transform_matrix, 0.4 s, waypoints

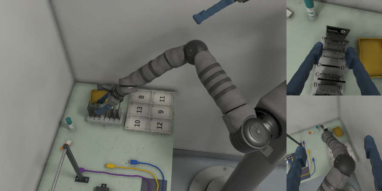R 382 217 721, 62 41 -67, 57 -82 3, 124. L 653 532 106, 43 46 -78, 73 -68 0, 49. Camera -121 816 1246, 49 -35 -80, -59 -81 0
right matrix: 0.538 0.574 0.618 0.382 0.400 -0.818 0.412 0.217 0.742 0.026 -0.670 0.721; gripper: 0.124
left matrix: 0.529 0.734 0.426 0.653 0.571 -0.679 0.461 0.532 0.628 0.000 -0.778 0.106; gripper: 0.049

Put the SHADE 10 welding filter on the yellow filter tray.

left matrix: 0.583 0.693 0.424 0.664 0.515 -0.719 0.467 0.521 0.628 -0.054 -0.776 0.202; gripper: 0.041
